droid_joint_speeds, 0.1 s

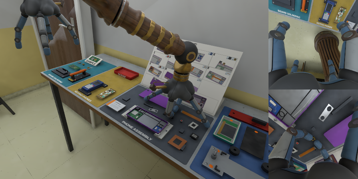R joints -46 59 122 89 -55 -62 -42, 567 -290 3, 0 0 -100, 94 -33 0, 14, tips 0 -17 162, 146 0 158, 0 17 163, -146 0 157. L joints 72 38 -90 123 43 -116 168, 523 267 269, 0 0 -100, 61 -79 0, 195, tips 0 110 179, 110 0 179, 0 -110 179, -110 0 179. Torso joints 577. Camera -20 -267 469, 82 23 -53, 29 -96 3

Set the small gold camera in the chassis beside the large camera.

[0.00, 0.00, 0.00, 0.00, 0.00, 0.00, 0.00, 0.97, 0.000, 0.011, 0.000, 0.000, 0.000, 0.000, 0.000, -0.009, 0.001, 0.000, 0.000, 0.000, 0.00, 0.00, 0.00, 0.00, 0.00, 0.00, 0.00, 0.00, 0.000, 0.000, 0.000, 0.000, 0.000, 0.000, 0.000, 0.000, 0.000, 0.000, 0.000, 0.000, 0.000]
